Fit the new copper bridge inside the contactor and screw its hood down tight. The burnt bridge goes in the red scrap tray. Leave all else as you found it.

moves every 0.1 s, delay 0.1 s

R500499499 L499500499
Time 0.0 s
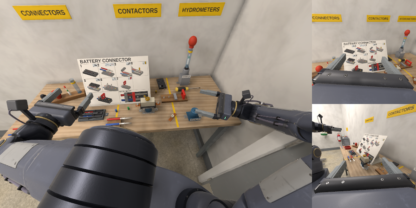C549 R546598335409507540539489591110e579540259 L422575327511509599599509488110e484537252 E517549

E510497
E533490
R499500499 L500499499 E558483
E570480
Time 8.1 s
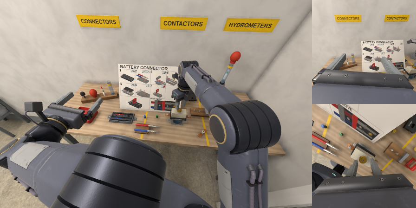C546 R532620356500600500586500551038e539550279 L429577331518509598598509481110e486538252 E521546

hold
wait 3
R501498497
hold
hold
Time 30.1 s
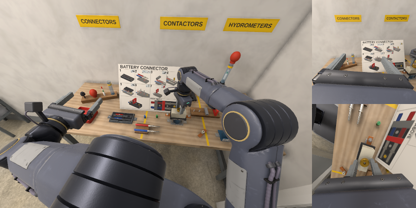C546 R532626354500600500484500599038e546549279 L429577331518509598598509481110e486538252 E521546

R500499499500559500500
R500499499500559500500
R500499499501556500500
R500500498501534500500
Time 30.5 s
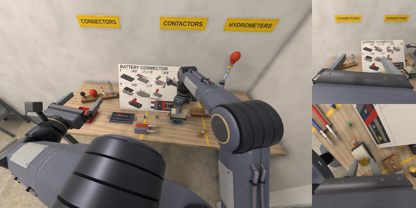C546 R532626354500600500567500574038e539550278 L429577331518509598598509481110e486538252 E521546

R501500498500511500500
R501499499
hold
R500499499500499500485
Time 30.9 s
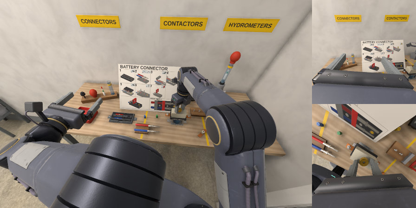C546 R532626354500600500586500550038e536550278 L429577331518509598598509481110e486538252 E521546

R500499499500493500500
R500499499500484500500
R501499499500466500500
R500499498500450500500
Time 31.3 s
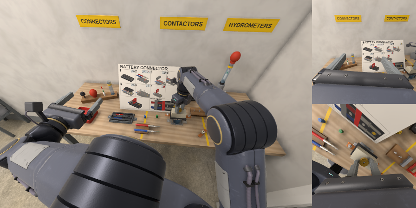C546 R532626354500600500580500560027e537550278 L429577331518509598598509481110e486538252 E521546

R500499498500443500500
R499499498500441500500
R499499498500440501500
R499499497499440501500
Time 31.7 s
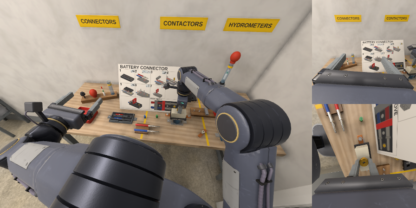C546 R532626354501600501512499599027e544549279 L429577331518509598598509481110e486538252 E521546

R499499497499439500500
R499499497500441500500
R500499496499441500500
R500499496499441500500
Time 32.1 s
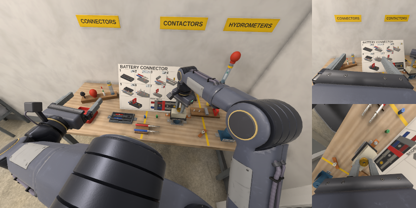C546 R532626355500600501430499571027e550550280 L429577331518509598598509481110e486538252 E521546

R500499496499441500500
R500499496499440500500
R500499496499440500500
R501499496499441499500
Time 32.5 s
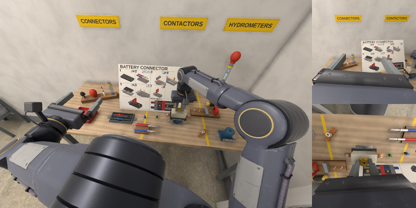C546 R532626355500600501401500490027e557551281 L429577331518509598598509481110e486538252 E521546

R501499496499441499500
R501499496499441499500
R502499496499440499500
R502499496499439499500
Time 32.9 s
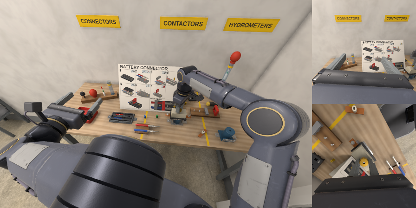C546 R531626355500600501444501417027e562553283 L429577331518509598598509481110e486538252 E521546

R502499497499441500500
R502499497499441500500
R502498497500441499500
R502498497500440499500
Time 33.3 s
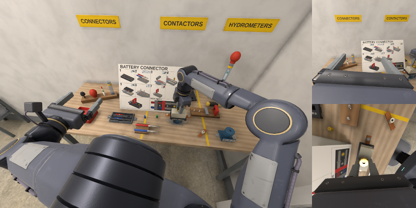C546 R531626354499600500530501405027e567556285 L429577331518509598598509481110e486538252 E521546

R502497498500440500500e513510506
R502497498500441500500
R501496498500440500500
R501496498500445499500
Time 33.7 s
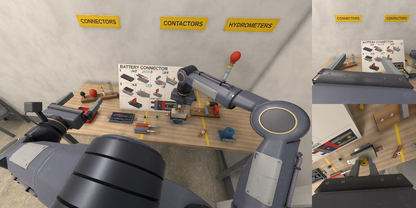C546 R532626354500600500593501464027e572560287 L429577331518509598598509481110e486538252 E521546

R501496498500466500500
R501496498500488500500
R501496498500498500500
hold
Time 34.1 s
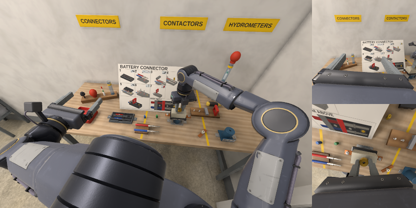C546 R532626354500600500599500516027e574562288 L429577331518509598598509481110e486538252 E521546

hold
R500499499500500500500
hold
hold
hold
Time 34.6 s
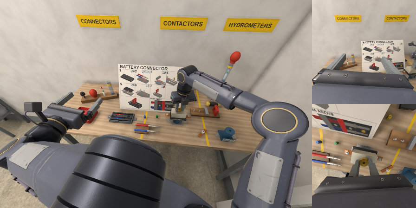C546 R532626354500600500598500517027e574562289 L429577331518509598598509481110e486538252 E521546

R501498498500508500510
R501497498500518500500
R501497498500534500500
R501497498500550500500
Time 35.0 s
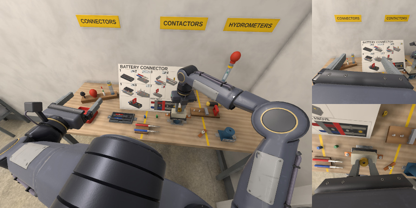C546 R532626354500600500600500499027e574561288 L429577331518509598598509481110e486538252 E521546

R501498498500559500500
R500500499500561500500
R499501499500560500500
R499500499500560500500
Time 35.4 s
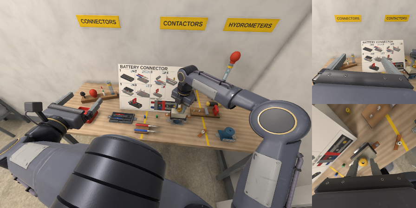C546 R532625354500600500564500423037e570558286 L429577331518509598598509481110e486538252 E521546

R500500499500559500500
R500499499500558500500
R500499499500559500500
R500499499500560500500
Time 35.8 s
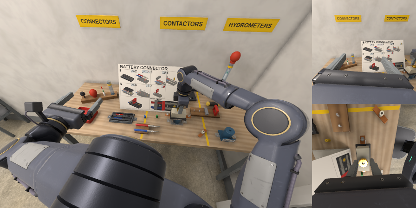C546 R532625354500600500481500402037e565555284 L429577331518509598598509481110e486538252 E521546

R500499499500560500500
R500499499500558500500
R500499499500558500500
R500499499500559500500
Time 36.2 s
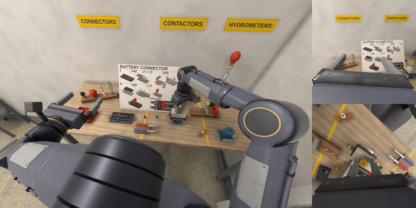C546 R532625354500600500411500454037e559552282 L429577331518509598598509481110e486538252 E521546

R500499499500559500500
R501500499500559500500
R501500499500559500500
R500499499500560500500
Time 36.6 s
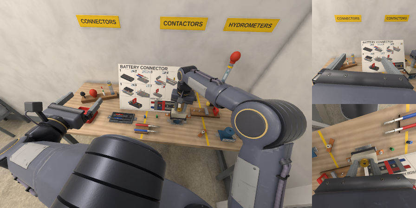C546 R532626354500600500408500540037e554550281 L429577331518509598598509481110e486538252 E521546

R500499499501559500500
R500499499501558500500
R500499499500558500500
R500499499500554500500
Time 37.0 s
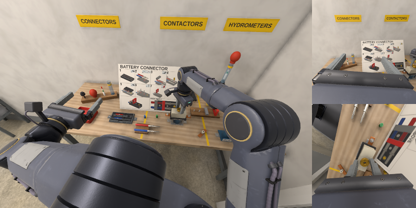C546 R532625354500600500473500596037e547549279 L429577331518509598598509481110e486538252 E521546

R500499499500535500500
R500500498500512500500
hold
R500499499
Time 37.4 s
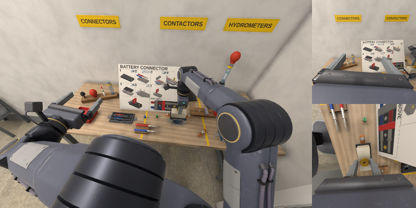C546 R532625354500600500515500599037e543549279 L429577331518509598598509481110e486538252 E521546

R500499499500499500479
R500499499500493500500
R501499499500484500500
R501499499500466500500
R500499499500450500500
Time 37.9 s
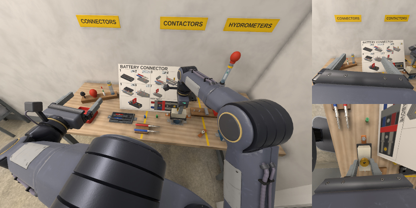C546 R532625354500600500504500600036e544549279 L429577331518509598598509481110e486538252 E521546

R499499497500442500500
R499499496500441500500
R500499496499440500500
R500499496499441500500
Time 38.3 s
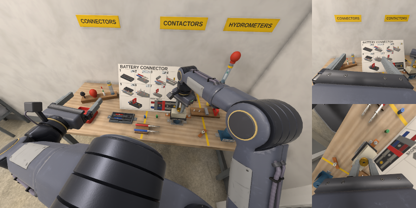C546 R532625355500600501430499571027e550550279 L429577331518509598598509481110e486538252 E521546

R500499496499441500500
R500499496499440500500
R501499495499441499500
R501499495499441499500
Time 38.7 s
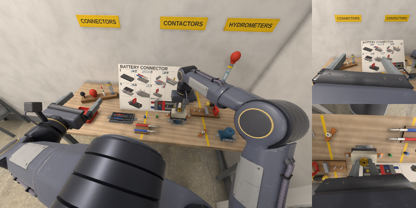C546 R532625355500600501400500502027e557551281 L429577331518509598598509481110e486538252 E521546

R501499496499440499500
R501499496499440499500
R502499496499440499500
R502499496499441499500
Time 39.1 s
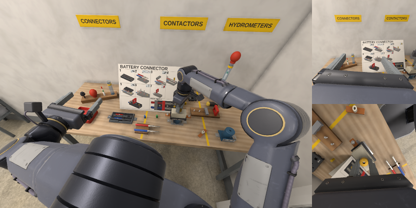C546 R531625355500600501445501416027e562553283 L429577331518509598598509481110e486538252 E521546

R502499496499441499500
R502499497500441499500
R502499497500441500500
R502498498499441500500
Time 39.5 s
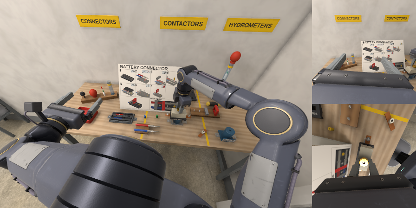C546 R531625354500600501531501405027e567556285 L429577331518509598598509481110e486538252 E521546

R502498498499440499500
R502498498500441499500
R501498498500440500500
R501498498500445500500e511510506
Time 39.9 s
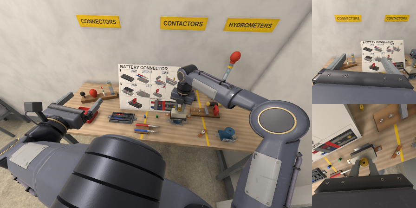C546 R532625354500600500594500465027e571559287 L429577331518509598598509481110e486538252 E521546

R501499498500465500500
hold
hold
R500499499
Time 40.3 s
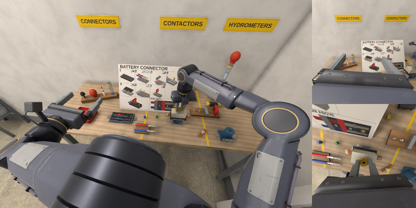C546 R532624354500600500599500517027e574562288 L429577331518509598598509481110e486538252 E521546

hold
R500498499 L502500499500501500460
R500491499500500500500 L509503501499506501460
R501483499 L519508504498512502460
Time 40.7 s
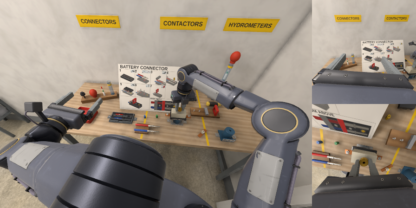C546 R532624354500600500599500516027e574562288 L429577331519509598598509480110e486538252 E521546

R506479498501503501500 L531513507496519504500
R514478498503506503500 L543518509495526506460
R528484497505511506500 L552522510494532507472e467492502
R540491496507516508500 L559526511493536508500e461492507
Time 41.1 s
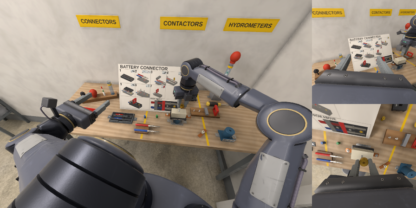C546 R535616354498600502599502512027e576559285 L442582334544516589588513454072e478536250 E521546

R549497497509519509500 L559526511493536510500e459493510
R555500497511520509500 L558526510493535510500e456494515
R560502496513522509500 L558526511493533511500e453496521
R559503496513522508500 L555525511493530512500e451499528
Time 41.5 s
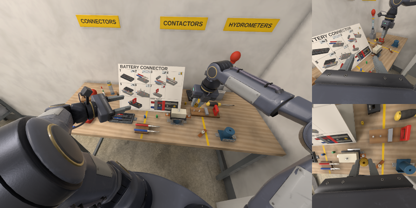C546 R555614353488598518598514486027e590554269 L468594339579532552549516414058e460533255 E521546

R560503497514521506500 L553525511493528512500e448504535
R560503497514520505500 L551525511494525513500e444511544
R556502497513518503500 L550523512495521514500
R548500497512515501500 L549520514496516515500
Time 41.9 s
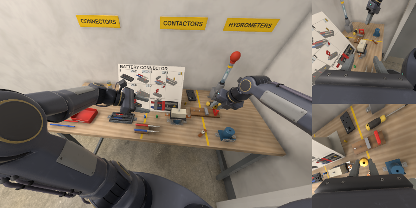C546 R581616351488590541587530461027e598550250 L492605344585551511506511401058e437535270 E521546

R539500498510512500500 L548518517497508515500
R532500498507510500500 L549518519497503516500
R524501498505507500500 L547519517498500515500
R515500498504505500500 L541520514498499513500
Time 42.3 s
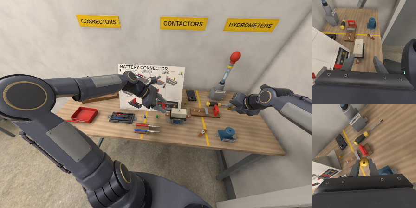C546 R599617350497583556578537450027e599549241 L513614350572569493487504401058e424546298 E521546

R507499498 L532521509499498509500
L526523506499498506500
L518523502
L513521499500499501500
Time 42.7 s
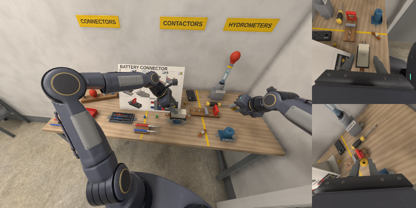C546 R604617350499581559576539448027e599548240 L528624354561579492487500401058e433551314 E521546

L508517498
L506512499
L503506499
hold
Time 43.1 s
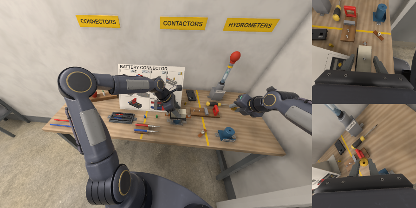C546 R603617350499581559576539448027e599548240 L533632354560579492488500401058e437554319 E521546

hold
hold
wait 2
R499499500 L499498499
hold
